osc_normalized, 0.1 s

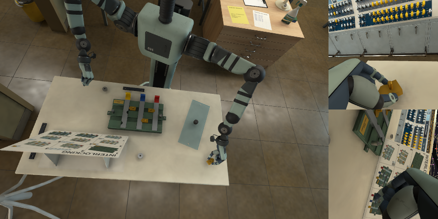R 432 -295 130, 57 -30 -76, 46 89 0, 0, tips 17 37 68, 14 41 105, 5 36 62, -8 34 56. L 530 513 36, 50 -32 -81, -57 -82 -2, 10, tips 13 -23 104, 13 -54 105, 5 -37 54, -9 -35 49. Base. Camera 761 193 923, -42 -4 -91, -36 93 13

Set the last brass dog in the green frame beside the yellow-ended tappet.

[-0.001, -0.002, 0.000, 0.000, 0.000, 0.000, 1.00, 0.000, 0.000, 0.000, 0.000, 0.000, 0.000, 0.000, 0.000, 0.000, 0.000, 0.000, 0.000, -0.009, -0.169, 0.030, 0.000, 0.002, -0.040, 1.00, 0.000, 0.000, 0.000, 0.000, 0.000, 0.000, 0.000, 0.000, 0.000, 0.000, 0.000, 0.000, 0.000, 0.000, 0.000]
